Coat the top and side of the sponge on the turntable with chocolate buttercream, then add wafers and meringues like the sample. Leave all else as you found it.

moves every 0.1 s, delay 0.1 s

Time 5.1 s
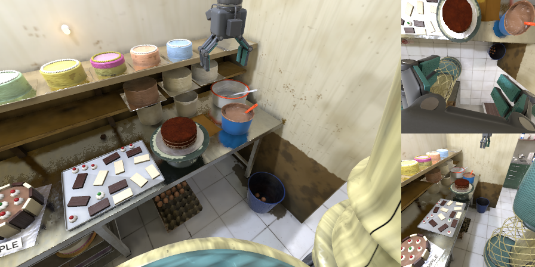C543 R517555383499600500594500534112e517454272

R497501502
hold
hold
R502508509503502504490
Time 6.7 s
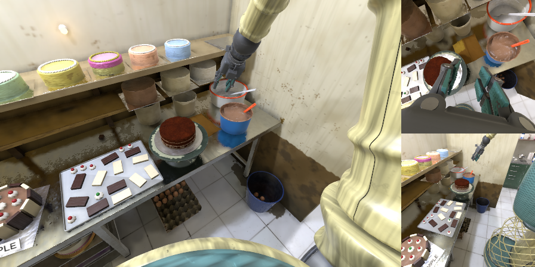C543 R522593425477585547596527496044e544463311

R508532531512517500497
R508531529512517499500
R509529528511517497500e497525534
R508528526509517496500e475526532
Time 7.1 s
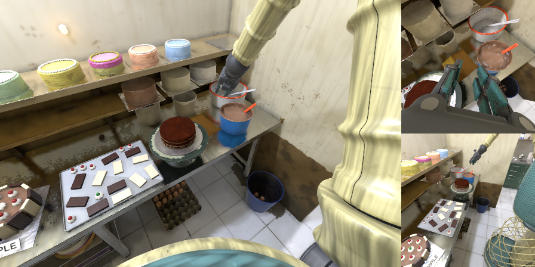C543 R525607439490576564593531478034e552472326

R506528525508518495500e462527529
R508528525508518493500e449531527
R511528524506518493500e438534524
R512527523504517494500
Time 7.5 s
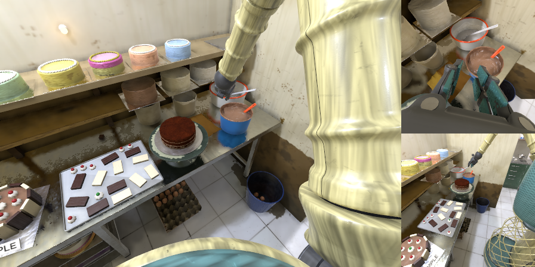C543 R529619451514568572586528458034e536484339

R512525522503515494500
R511522520501513495500
R511520518500512496500
R513520518499511497500
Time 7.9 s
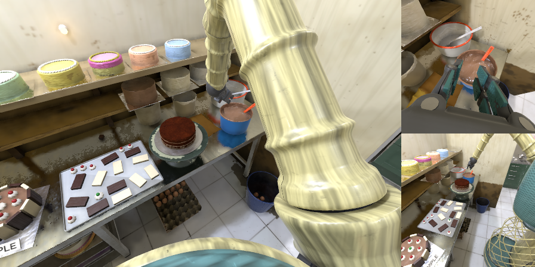C543 R535631460535564569577523440034e512500347

R515523520497512497500
R520527523496513498500
R523531525494514499500
R527533527492515500500
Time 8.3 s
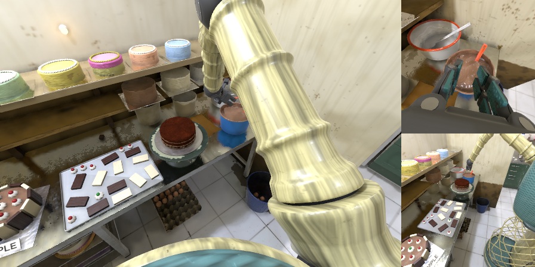C543 R541641470549565558565518426034e514514357

R528533527490514502500
R529532527490513505500
R529529525490512506500
R526524521491510506500
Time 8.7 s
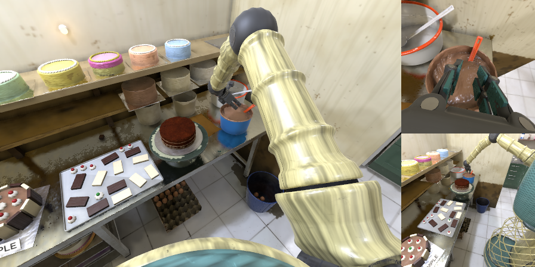C543 R553656482557573536547507412034e535534372

R519518516494508506500
R511510509497505504500
R505504504499502502500
R501500501500500501500
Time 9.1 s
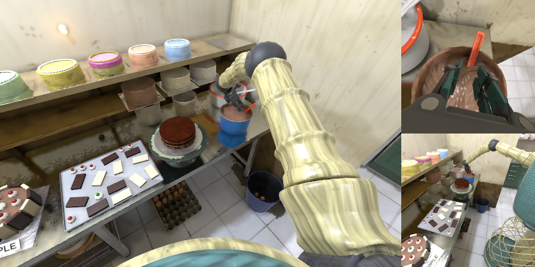C543 R562664489555581520534500406034e548553377

hold
hold
hold
hold
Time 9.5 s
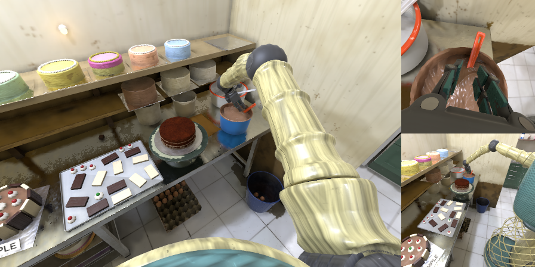C543 R563665490554582520534500406034e549554378

hold
R499498499
hold
R499499499
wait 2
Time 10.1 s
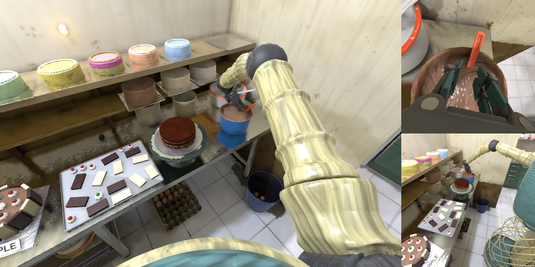C543 R563665489554582520534500406034e549553378

R505507500
R511515502499499500500e502514502
R515521503
R515523504
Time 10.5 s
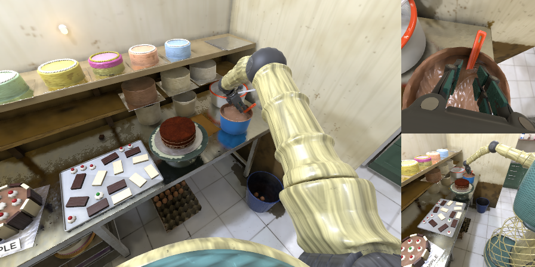C543 R566669490554582519535499406034e549556379

R514521504
R512518503
R508512502
R505508501
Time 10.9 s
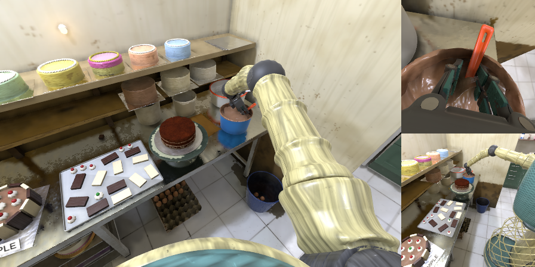C543 R572678492554582519535499406034e552566380

hold
hold
R499499500500499501466
hold
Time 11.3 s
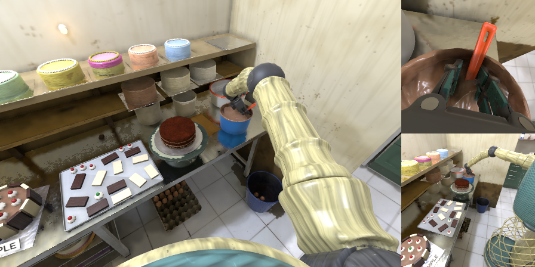C543 R573679492554582520535499406034e552568380

R500499499500500500500
hold
R500498500
R500494500501500497500
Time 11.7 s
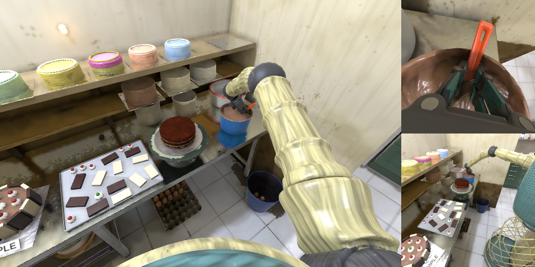C543 R573679492553582520535499407017e553567380

R500489500502500495500
R499483501503498492500
R500480503504495490500
R501481507504490490500e481484498
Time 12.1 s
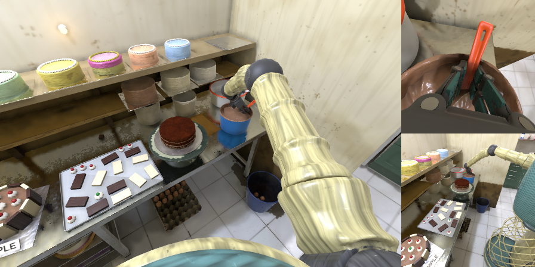C543 R573674493560577524538500407017e550564379

R502486509504487491500
R502488511505485491500
R500489511506484492500
R499489511506484492500
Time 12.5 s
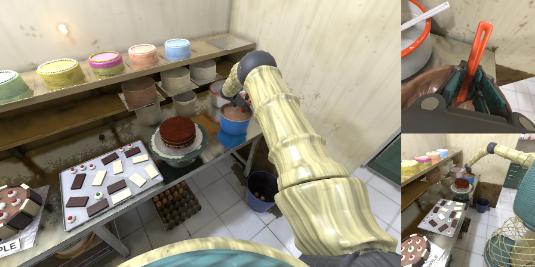C543 R574669497563566541555500417018e542558378

R497488512506485492500
R496489512507485492500
R496490511507485493500e467500495
R495493507505488495500e470502495
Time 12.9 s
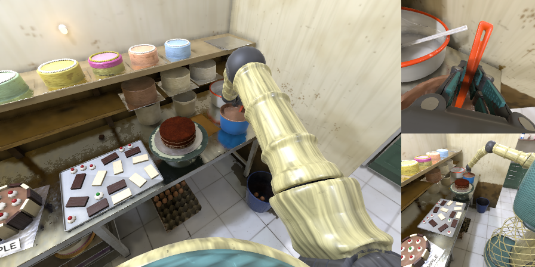C543 R573664503558553562573500432018e533555377

R495494503504491497500
R492496495503495498500
R487497485502498499500
R481498476
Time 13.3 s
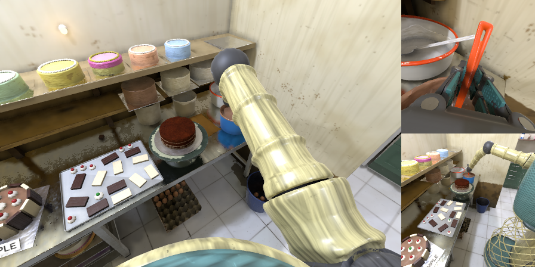C543 R570663502552547571580500441018e522556375

R478497472500500499500
R481491475500500499500
R486482482501499499500
R491468490502498498500
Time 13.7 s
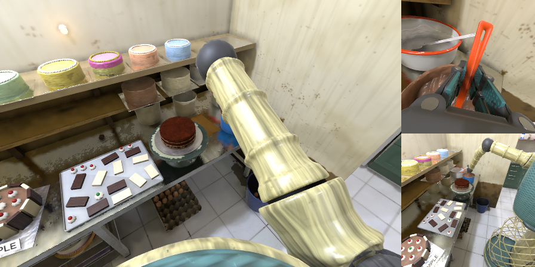C543 R562660492552546572581500442018e511549370

R495455496504496497500
R496447498505496497500e492466486
R496445498505496497500e494465485
R495446497505495497500e498464484
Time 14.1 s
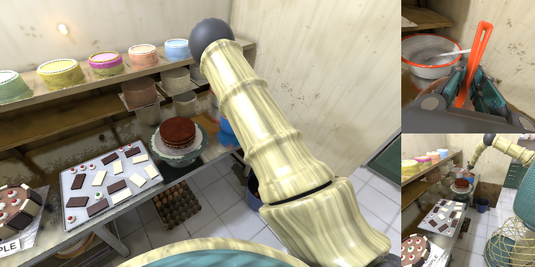C543 R559641490549539578584500447018e507536365

R496450496505494497500
R496460493504492497500
R494473489503490498500
R492487485502489499500
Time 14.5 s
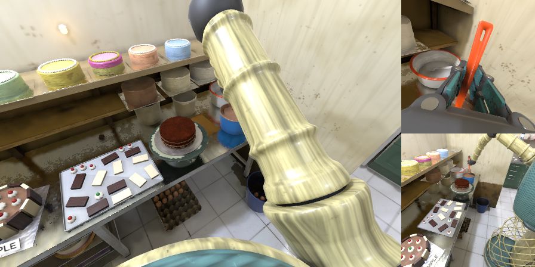C543 R557621487542532585590499456018e508520358

R491495484501487499500
R491500482501486499500
R490501480500485500500
R489501480500484500500
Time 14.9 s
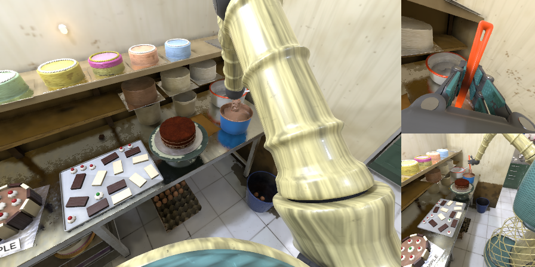C543 R553619479523529593597499476018e523506355

R489501479499483500500
R489502479499482500500
R488502479499481500500
R488503479499481500500
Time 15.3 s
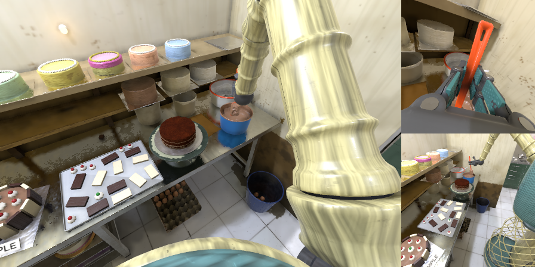C543 R548620471502530595600498498018e536501354

R487503479498481500500
R486503479497481499500
R486503480497481499500
R485503480497481499500
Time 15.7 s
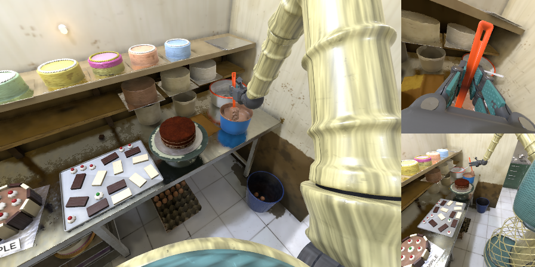C543 R542621461476533591597497526018e554497352

R485504481497481499500
R485504482496481499500
R485504482496481499500e531501496
R485504482496482498500e525502497
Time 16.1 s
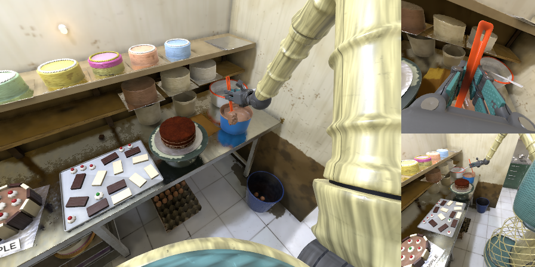C543 R535622452450538578584498554018e572496349

R484504483496483497500
R484504484496483497500
R484505484496483497500
R483505483496483496500
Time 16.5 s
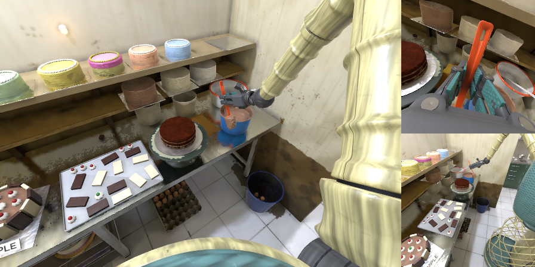C543 R529624446436543564570498571018e578496348

R482506482496483496500
R481507481495483495500
R481507481495483494500
R480507480496483494500
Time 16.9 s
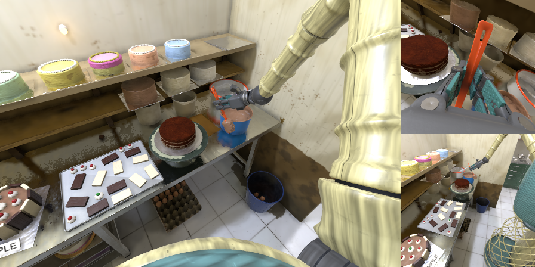C543 R521627437426552543550499587018e576497349

R480507480497483494500
R483507482497485495500
R486506485497487495500
R491504490499492496500
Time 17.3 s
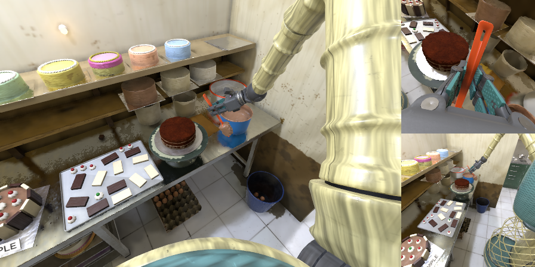C543 R514630429423559522528500596018e564496350

R496502494500496498500
hold
hold
R499499500
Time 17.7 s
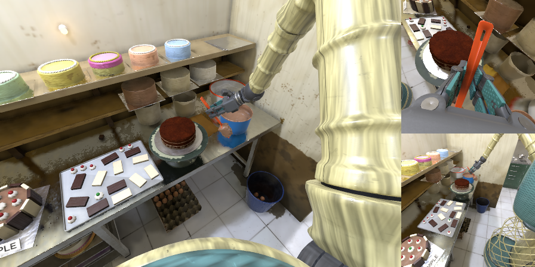C543 R512631427423561518522500598018e560496351

hold
hold
hold
hold
hold
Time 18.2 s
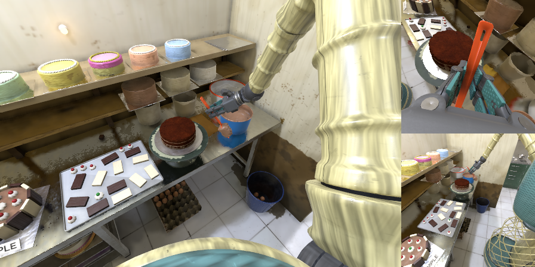C543 R512631427423561518522500597018e560496351

R501500500
hold
hold
hold
R497496497500496502500
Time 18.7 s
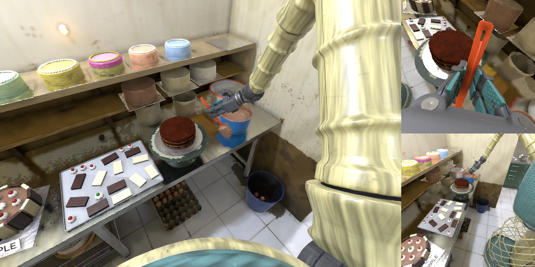C543 R512631427423561518522500597018e560496351

R493492495501493505500
R491488494501490508500
R490486494501487510500
R490486496501486511500e519514508
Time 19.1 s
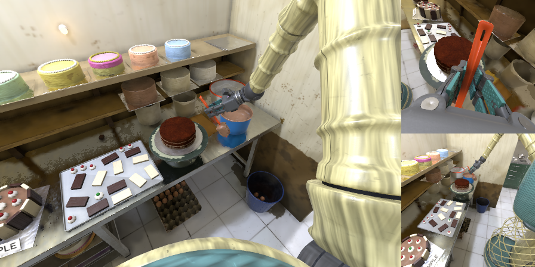C543 R510628425418556511513500599018e562497352

R490487497501487512500e519517510
R492487499500487512500
R492487500499486512500
R493488502499486512500
